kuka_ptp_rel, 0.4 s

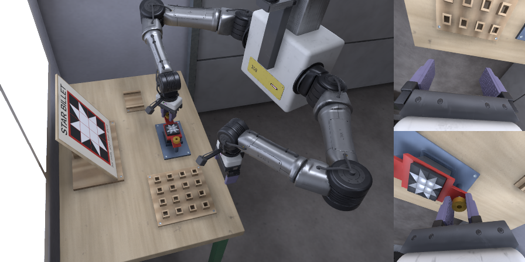R joints 94 38 -111 118 84 -72 54, 433 -142 86, 0 0 -100, 45 -89 0, 27. L joints 95 55 -100 127 89 -83 57, 410 226 158, 0 0 -100, -25 -97 0, 94. Torso joints 333. Camera 862 683 1034, -38 -55 -75, -86 51 7

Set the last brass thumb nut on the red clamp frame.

R: PTP_REL {A1 -1.71, A2 0.26, A3 2.00, A4 -0.10, A5 -0.78, A6 -1.83, A7 47.86}
R: GRIP(21.2)
L: PTP_REL {A1 -0.15, A2 -0.01, A3 -0.09, A4 -0.02, A5 -0.20, A6 0.12, A7 0.00}
SET_torso({t1 1.5})
